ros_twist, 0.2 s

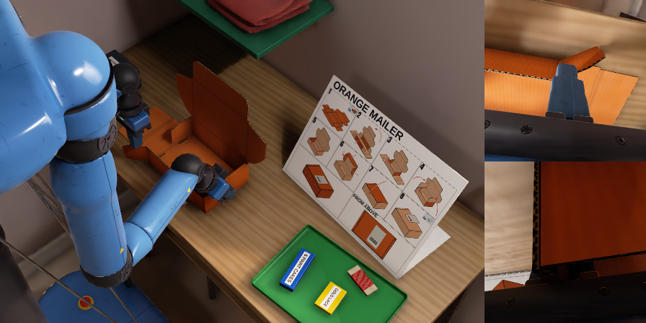R 459 -112 25, 52 1 -85, -1 100 0, 13. L 353 118 105, 0 0 -100, -1 100 0, 0. Base. Camera -182 -870 1381, 42 46 -78, 74 -68 0

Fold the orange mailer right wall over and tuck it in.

right_twist: {linear: {x: -0.003, y: -0.017, z: 0.001}, angular: {x: 0.00, y: 0.00, z: 0.00}}
right_gripper: {position: 0.009}
left_twist: {linear: {x: -0.104, y: -0.001, z: -0.015}, angular: {x: 0.00, y: 0.00, z: 0.00}}
left_gripper: {position: 0.002}
cmd_vel: {linear: {x: 0.000, y: 0.000}, angular: {z: 0.00}}
